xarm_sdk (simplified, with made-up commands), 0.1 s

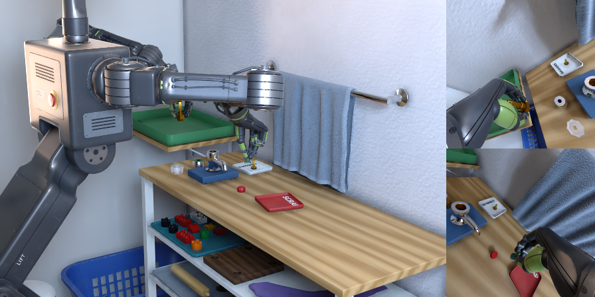R 471 -133 125, -1 1 -100, 99 16 -1, 0, tips 16 41 124, 23 60 125, 7 49 125, -10 41 61, -21 40 55. L 477 237 174, 0 1 -100, -100 -9 0, 20, tips 15 -29 124, 24 -65 125, 5 -64 126, -10 -43 56, -22 -42 51. Base. Camera -692 -1605 681, 57 78 -28, 81 -59 0
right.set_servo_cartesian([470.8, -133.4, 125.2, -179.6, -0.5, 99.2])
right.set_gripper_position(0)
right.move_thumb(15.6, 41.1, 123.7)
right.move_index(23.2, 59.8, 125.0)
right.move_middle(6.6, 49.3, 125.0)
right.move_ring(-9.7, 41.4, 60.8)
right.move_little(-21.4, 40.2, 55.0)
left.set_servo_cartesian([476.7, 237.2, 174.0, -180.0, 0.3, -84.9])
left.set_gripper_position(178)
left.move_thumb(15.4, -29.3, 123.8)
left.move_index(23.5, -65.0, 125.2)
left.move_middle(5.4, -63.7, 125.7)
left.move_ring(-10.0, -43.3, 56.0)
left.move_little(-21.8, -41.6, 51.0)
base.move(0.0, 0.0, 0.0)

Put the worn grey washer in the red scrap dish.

right.set_servo_cartesian([466.4, -185.8, 118.1, -179.6, -0.5, 93.3])
right.move_thumb(15.9, 44.3, 122.5)
right.move_index(22.9, 58.1, 124.6)
right.move_middle(6.4, 48.7, 124.4)
right.move_ring(-9.8, 41.1, 60.9)
right.move_little(-21.1, 40.2, 55.0)
left.set_servo_cartesian([476.8, 236.9, 174.3, -180.0, 0.3, -84.9])
left.set_gripper_position(49)
left.move_thumb(17.0, -48.1, 117.8)
left.move_index(22.6, -56.2, 122.3)
left.move_middle(5.3, -53.7, 122.0)
left.move_ring(-10.3, -42.8, 55.5)
left.move_little(-21.1, -40.8, 51.3)
base.move(0.0, 0.1, 0.0)
